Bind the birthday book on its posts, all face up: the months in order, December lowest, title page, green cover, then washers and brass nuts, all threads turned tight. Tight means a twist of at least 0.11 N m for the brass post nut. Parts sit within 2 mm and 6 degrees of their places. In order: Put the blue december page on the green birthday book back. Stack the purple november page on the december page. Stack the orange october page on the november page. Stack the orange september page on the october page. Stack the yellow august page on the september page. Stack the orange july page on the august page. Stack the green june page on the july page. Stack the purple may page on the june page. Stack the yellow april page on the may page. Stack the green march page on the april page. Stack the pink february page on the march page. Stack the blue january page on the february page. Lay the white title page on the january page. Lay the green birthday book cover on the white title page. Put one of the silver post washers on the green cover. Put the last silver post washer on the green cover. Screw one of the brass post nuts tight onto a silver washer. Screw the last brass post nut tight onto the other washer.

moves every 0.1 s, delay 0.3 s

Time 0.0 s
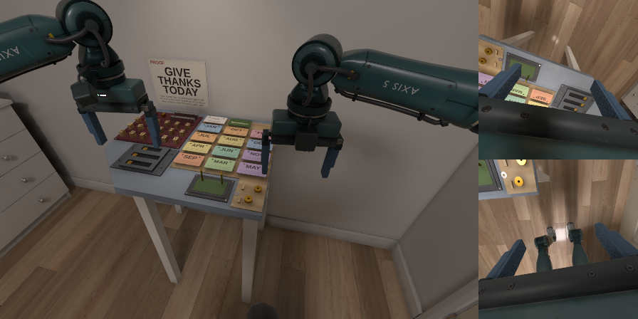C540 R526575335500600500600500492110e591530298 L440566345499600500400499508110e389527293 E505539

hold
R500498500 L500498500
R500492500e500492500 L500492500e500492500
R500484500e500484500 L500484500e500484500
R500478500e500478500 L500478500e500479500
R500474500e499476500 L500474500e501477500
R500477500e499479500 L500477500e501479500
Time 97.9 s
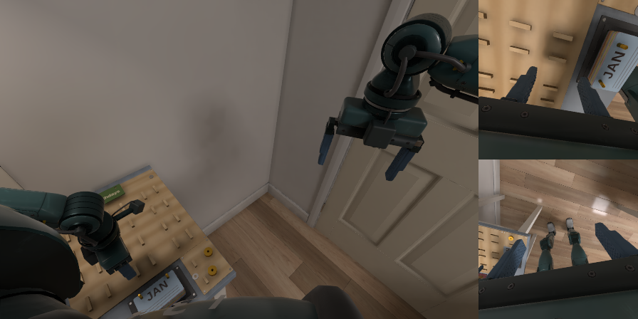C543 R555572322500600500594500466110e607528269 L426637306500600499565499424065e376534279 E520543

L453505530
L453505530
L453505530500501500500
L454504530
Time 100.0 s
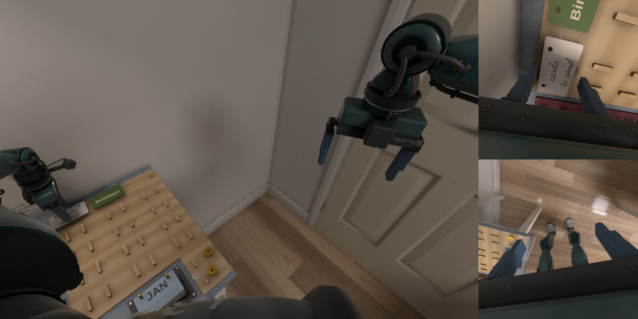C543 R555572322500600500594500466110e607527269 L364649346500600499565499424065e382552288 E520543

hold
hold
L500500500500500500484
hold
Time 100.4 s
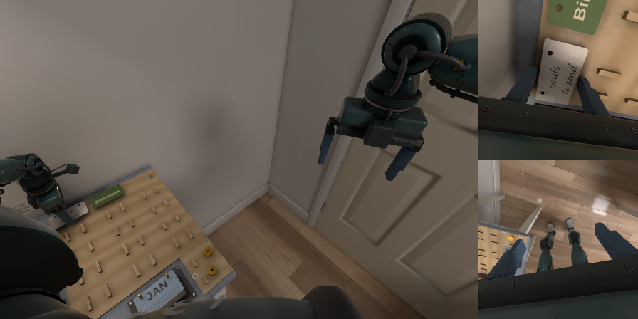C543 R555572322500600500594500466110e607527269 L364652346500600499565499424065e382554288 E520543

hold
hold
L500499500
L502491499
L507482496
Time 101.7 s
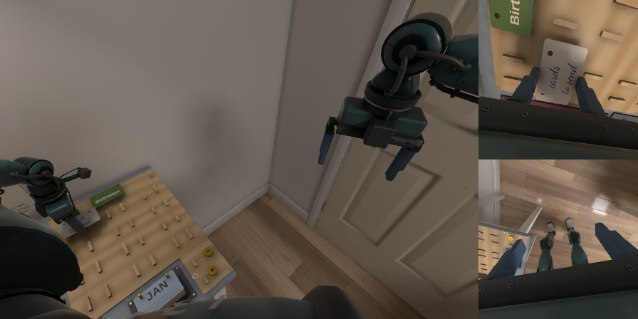C543 R555572322500600500594500466110e607527269 L387643331499600499565500424057e376535280 E520543

L546494470
L546494470
L546494470
L546494470
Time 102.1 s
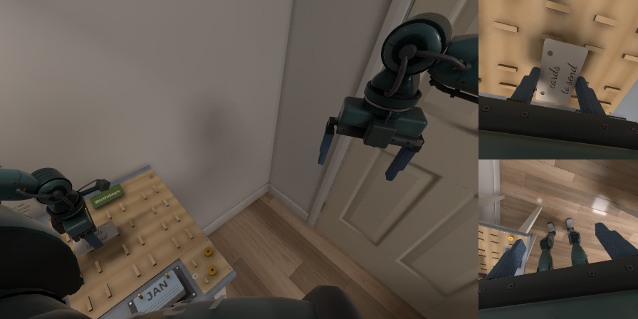C543 R555572322500600500594500466110e607527269 L407640318499600500564500424057e376531278 E520543

L546495470
L546496470
L547498469
L546499470
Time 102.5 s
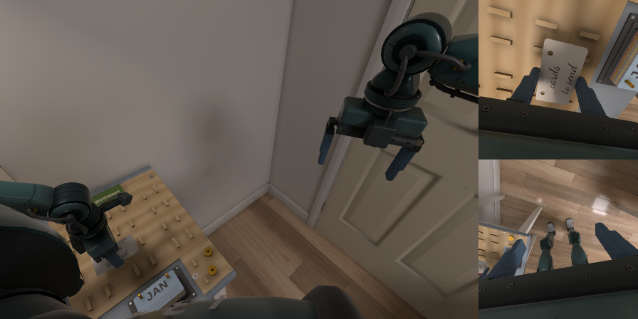C543 R555572322500600500594500466110e607527269 L426637306500600500564500424057e376534279 E520543

L542501473
L536502476
L525503483
L516502489
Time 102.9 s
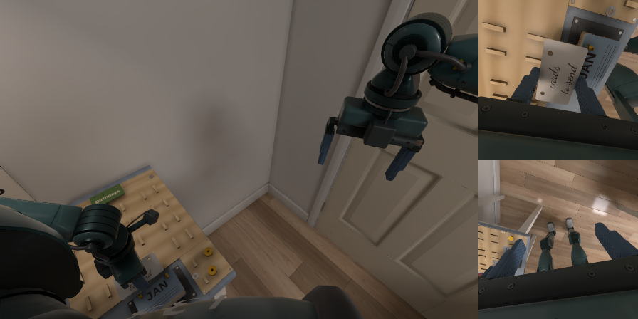C543 R555572322500600500594500466110e607527269 L445637293500600500565500424057e379548284 E520543

L508501494e505507505
Le501500503
hold
hold
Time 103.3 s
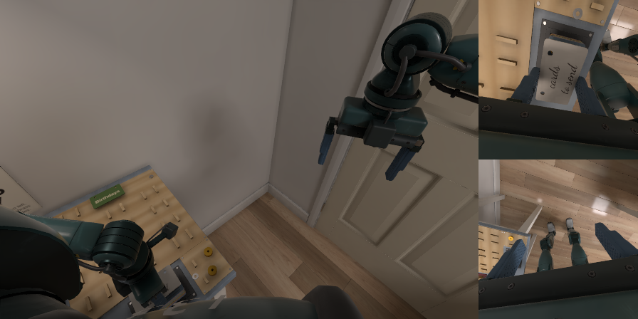C543 R555572322500600500594500466110e607527269 L453637288500600500565500424057e382558286 E520543

L500504501
L500509501
L500511500
L500510499
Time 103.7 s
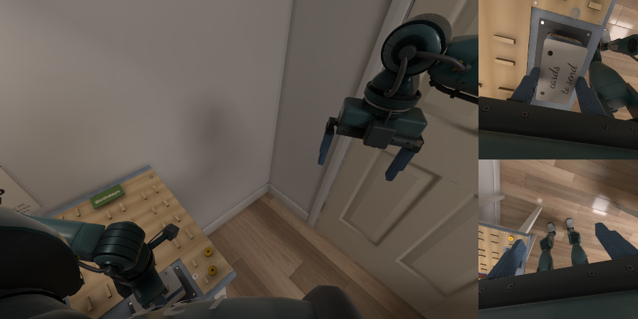C543 R555572322500600500594500466110e607528269 L453638288500600500565500424057e382558286 E520543

L500506499
L500503500
hold
hold
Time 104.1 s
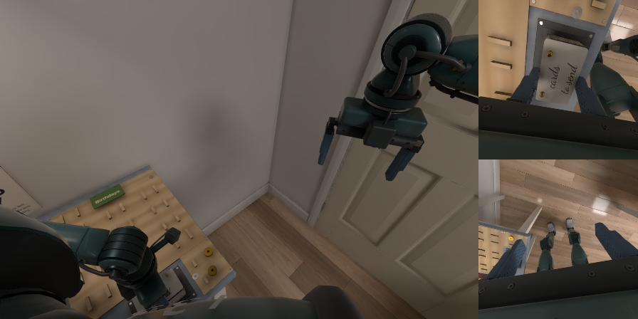C543 R555572322500600500594500466110e607528269 L453642288500600500565500424057e383560286 E520543

L500503500
L500505500
L500504500
L500502500
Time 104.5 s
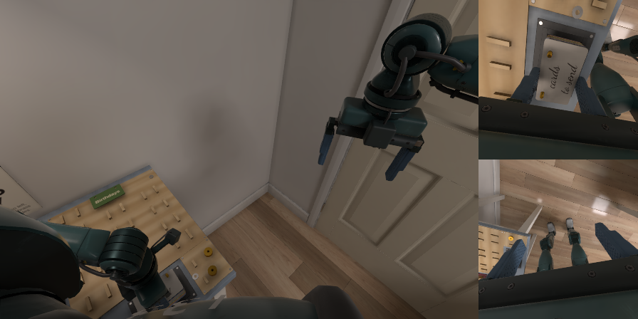C543 R555572322500600500594500466110e607528269 L453643288500600500565500424057e383560286 E520543

hold
hold
L500500500500500500510
L500500500500500500508
hold
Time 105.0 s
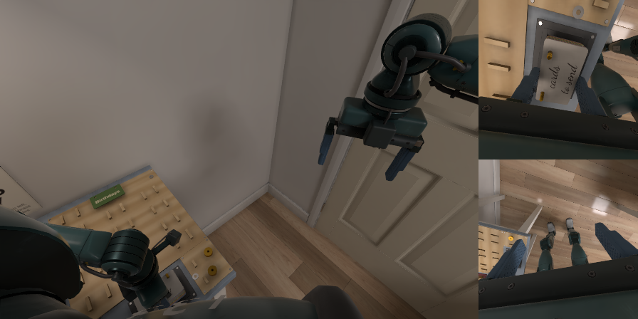C543 R555572322500600500594500466110e607528269 L453644288500600500565500424057e383561286 E520543

hold
L499495500
L499486501
L491483511
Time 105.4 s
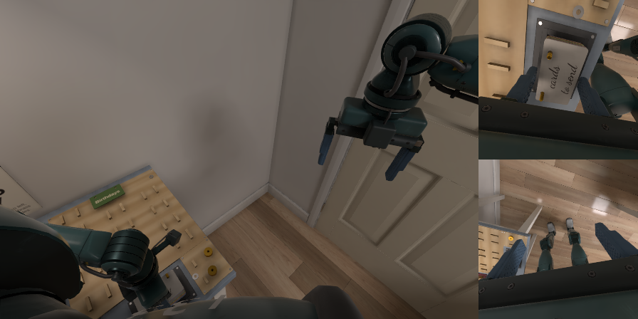C543 R555572322500600500594500466110e607528269 L453644288500600500565500424065e383561286 E520543

L479487526
L469494536
L465499540
L465501541
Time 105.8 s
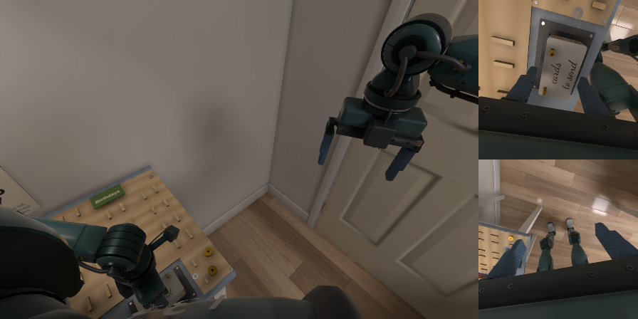C543 R555572322500600500594500466110e607528269 L450639291500600500565500424065e381553285 E520543

L465502542
L465503541
L465503541
L465503540
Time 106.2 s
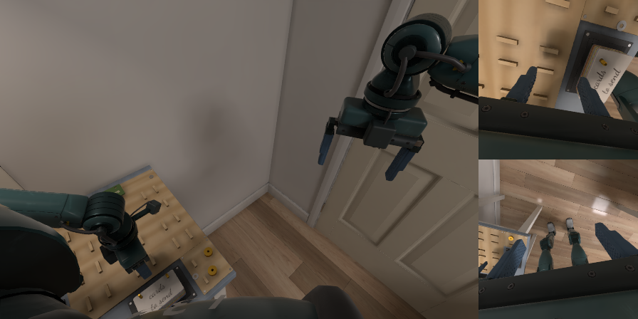C543 R555572322500600500594500466110e608528269 L436638308500600499565499424065e378543283 E520543

L465503540
L466503540
L465504540
L465504541
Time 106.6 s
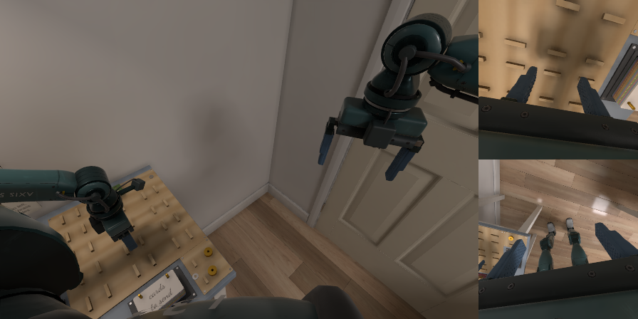C543 R555572322500600500594500466110e607528269 L421640325500600499565499424065e378542283 E520543

L465504540
L465503540
L465503540
L468504538
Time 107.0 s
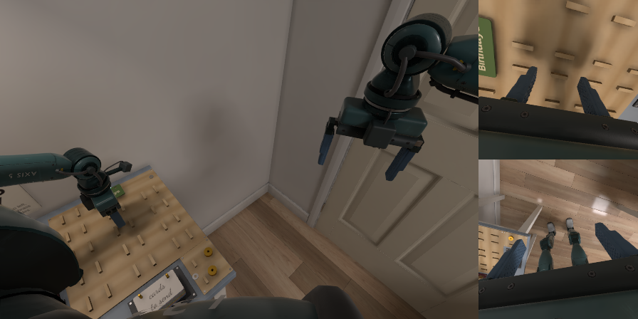C543 R555572322500600500594500466110e607528269 L406642342500600499565499424065e380548286 E520543

L471503533
L477502526
L484502518
L491501510
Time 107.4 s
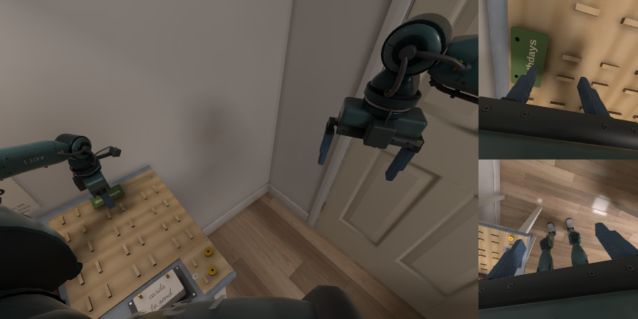C543 R555572322500600500594500466110e608528269 L392643359500600499565499424065e386557293 E520543

L496500504
hold
hold
L499510500
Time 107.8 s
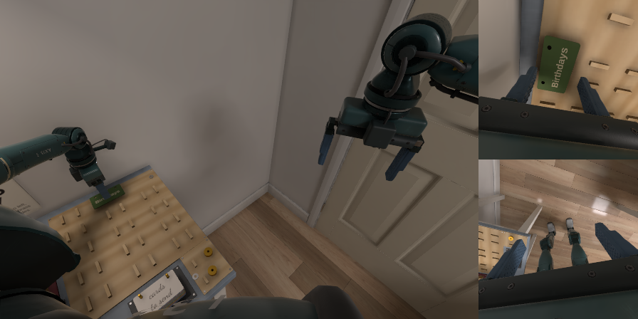C543 R555572322500600500594500466110e607527269 L387644366500600499565499424065e390560297 E520543

L499520500
L500521500
L500516500
L500509500
